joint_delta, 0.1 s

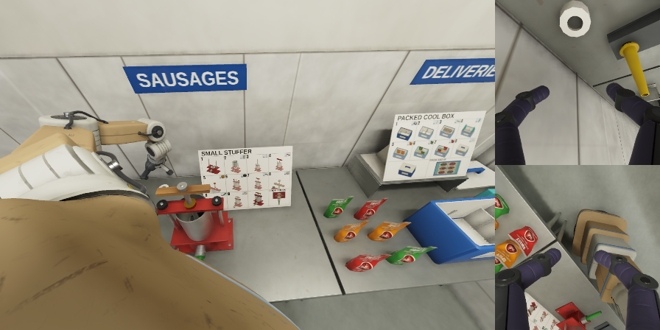R joints 146 44 -128 131 -69 32 -19, 292 -301 407, -1 0 -100, -99 -16 1, 38, tips 0 -27 146, 0 27 147. L joints 7 79 -31 78 -68 -40 96, 189 737 154, -15 55 -82, -97 -26 0, 66, tips 0 42 146, 0 -41 146. Torso joints 659. Base. Head 40 45. Camera 76 54 731, 54 46 -71, 65 -76 0

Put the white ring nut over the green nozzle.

R500500500500500500500501t500500500i500500500 L505427471416597472415501t500500500i500500500 B500500500 E500500
